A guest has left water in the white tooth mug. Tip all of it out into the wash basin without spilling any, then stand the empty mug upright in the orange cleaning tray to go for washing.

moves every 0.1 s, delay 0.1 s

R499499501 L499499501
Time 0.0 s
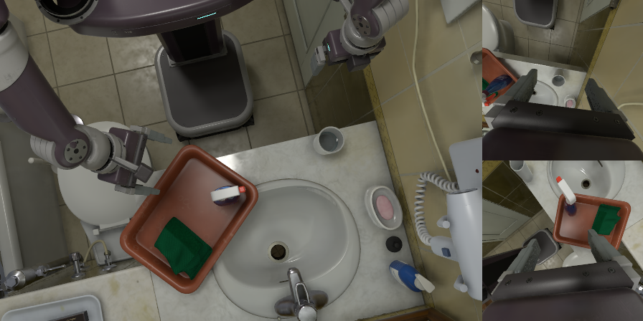C586 R456694263542590493477503403094e420591314 L547696317500600500597500523094e521582349

L499500500499498500500
L499501499499495500500
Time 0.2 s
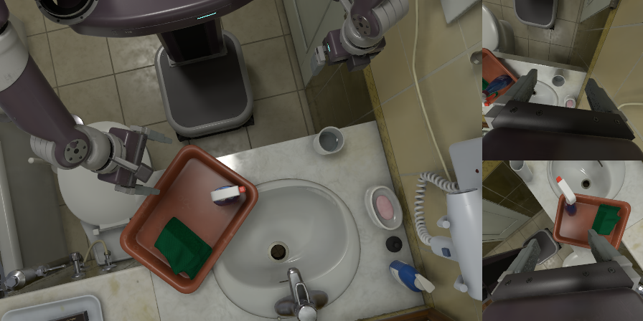C586 R456694263542590493477503403094e420591314 L547696317500600500597500523094e521582349

L498504497497489500500
L498507494495482500500
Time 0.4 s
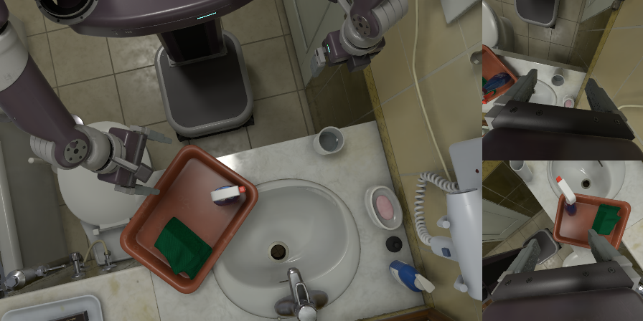C586 R456694263542590493477503403094e420591314 L547696317500600499596501528094e521582349

L497511491494476500500
L496513489493470500500
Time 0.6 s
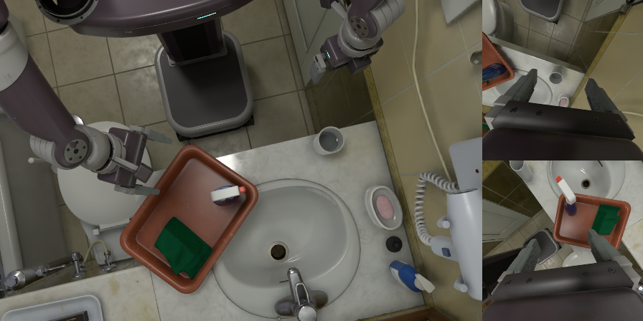C586 R456694263542590493477503403094e420591314 L547698315500600495591502542094e522583348

L496514488491467500500
L496514487491466500500
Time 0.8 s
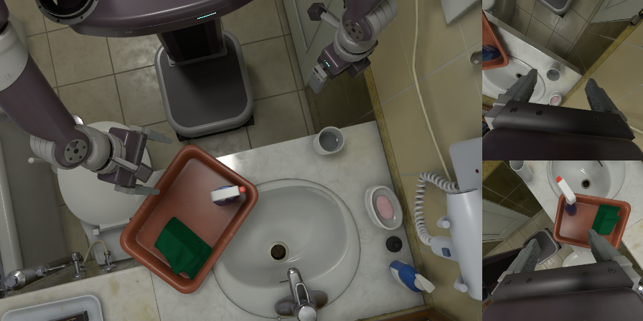C586 R456694263542590493477503403094e420591314 L546701312502600491579504561094e523584346

L496514488491466500500
L497514487490465500500
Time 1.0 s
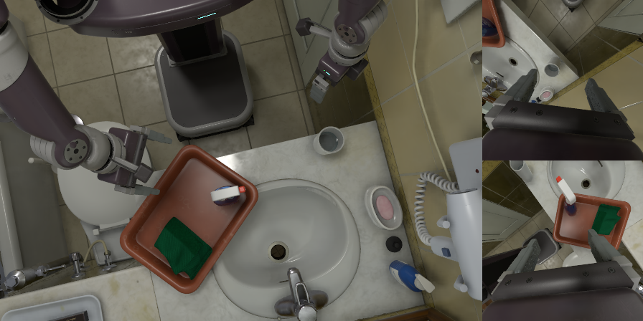C586 R456694263542590493477503403094e420591314 L546704309505599486562509578094e524586344

L497513488490465500500
L497512488490466500500
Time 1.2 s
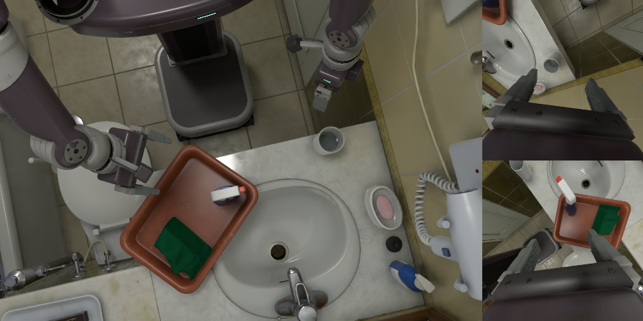C586 R456694263542590493477503403094e420591314 L545708307509598481540514590094e524588342

L497512489489466501500
L497513489489466501500
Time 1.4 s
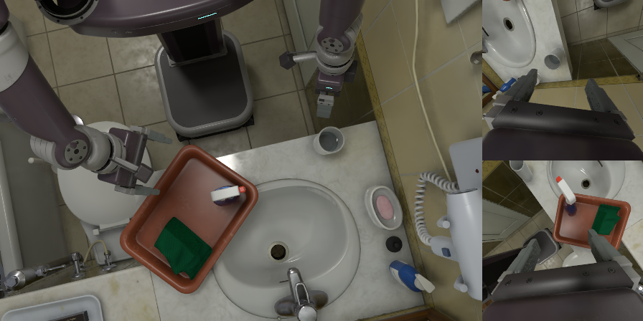C586 R456694263542590493477503403094e420591314 L545711304514596477517521596094e523590340

L497512489489467501500
L497513489488466502500
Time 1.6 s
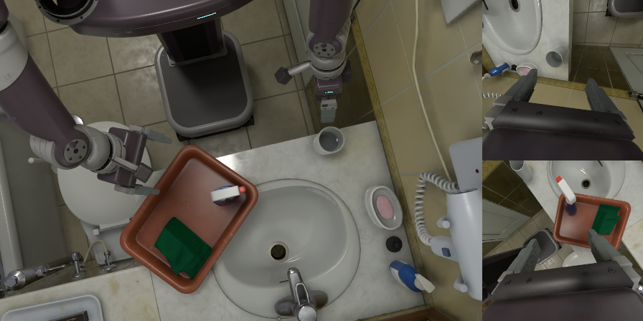C586 R456694264542590493477503403094e420591314 L544714302520595474493528596094e520595341

L498513489487467502500
L498513490487467502500e490519496
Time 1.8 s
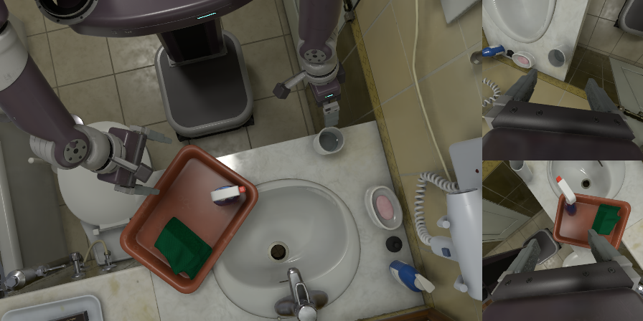C586 R456694263542590493477503403094e420591314 L544717300525593472470535589094e518599341

Re500499500 L497513491487467502500e492517490
L497513491486467501500e493516485
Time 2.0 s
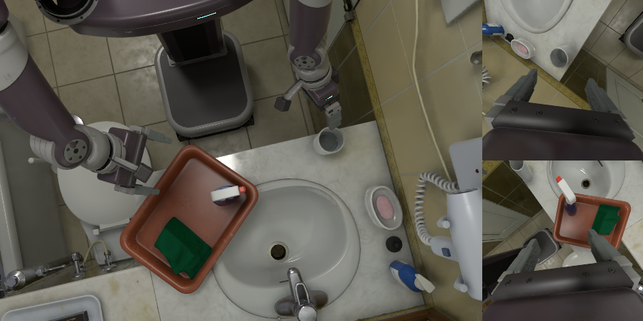C586 R456694263542590493477503403094e420591314 L544720298531590470450542576094e516603341

Re500499500 L498514491485467501500e493518483
L498514491484468501500
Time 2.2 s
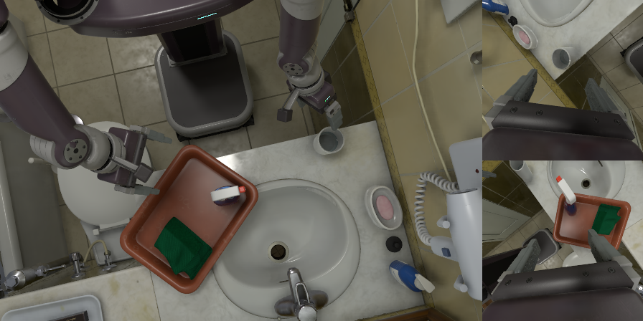C586 R456694263542590493477503403094e420591314 L544723296538588470433548556094e514607338

L498513492484469502500
L498512493483470501500
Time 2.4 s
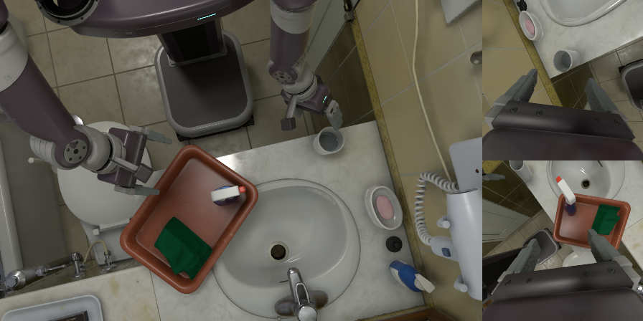C586 R456694263542590493477503403094e420591314 L543726293544585470422552534094e513611334

L498512494483470501500
L498512494482470501500e490520484
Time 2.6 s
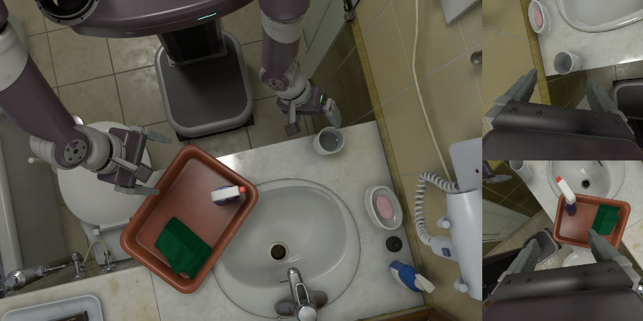C586 R456694263542590493477503403094e420591314 L543729292550581470417554509094e511615332

L499513494481470501500
Re500499500 L499513494481470501500e490522484
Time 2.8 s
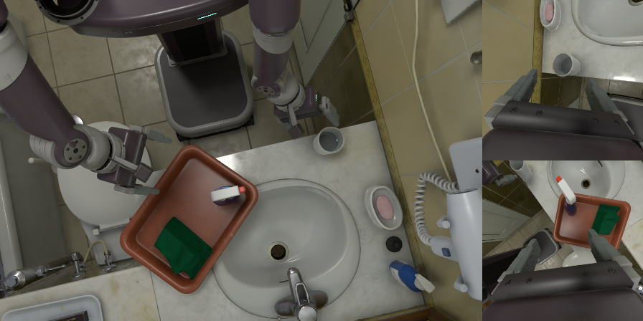C586 R456694263542590493477503403094e420591314 L543732291556578472417553484094e509620329

Re500499499 L499513495480471501500e490522485
L499512496480472501500
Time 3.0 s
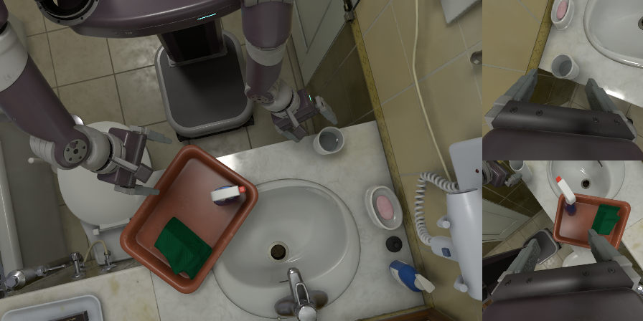C586 R456694263542590493477503403094e420591314 L543735289561575474423549458094e507624326

L500512497479472500500
L500512498479471500500
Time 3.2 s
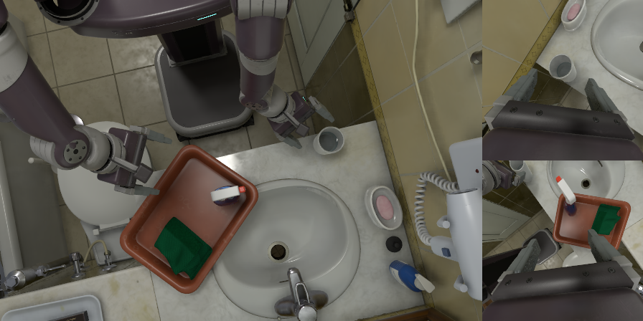C586 R456694263542590493477503403094e420591314 L543737288566571476434540437094e505629323

L500513498479472500500
L501513498479472500500
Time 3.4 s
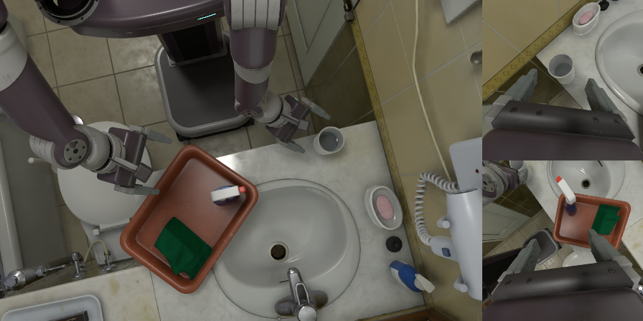C586 R456694263542590493477503403094e420591314 L543740288571568480449529419094e503634321

L501511499481475500500
L501509500483479500500
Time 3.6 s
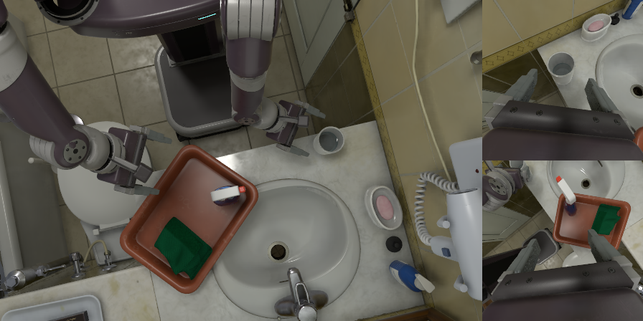C586 R456694263542590493477503403094e420591314 L544743287575565485467516407094e501639319

L501507500487484500500
L501504501492490500500
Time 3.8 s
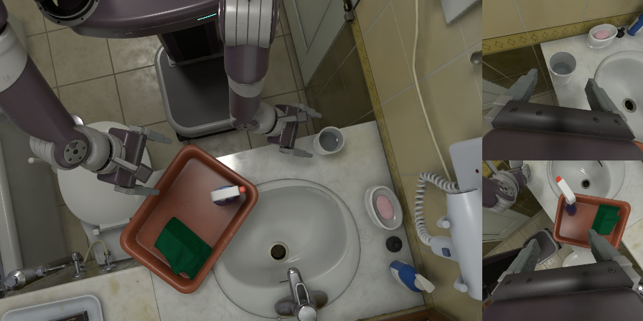C586 R456694263542590493477503403094e420591314 L544745287576563489481505402094e500643318

L501502501496495500500
hold
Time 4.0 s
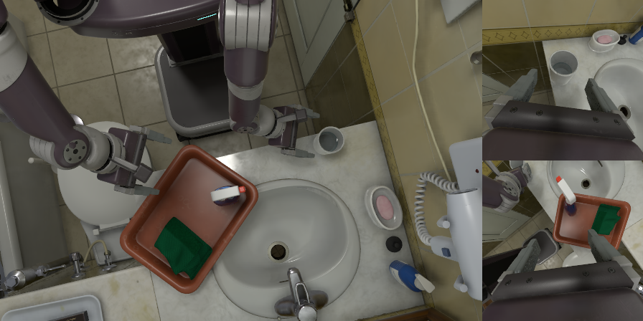C586 R456694263542590493477503403094e420591314 L544746287577563490487501401094e500645318

hold
L500499501500500500500
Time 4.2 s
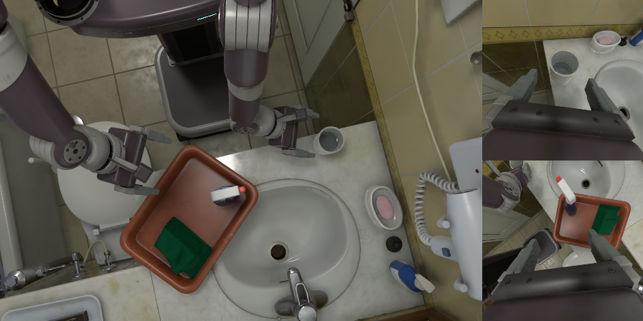C586 R456694263542590493477503403094e420591314 L544746287577563491488500401094e500646317

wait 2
L502502500
L504506499500500499500
L509512499499500497500
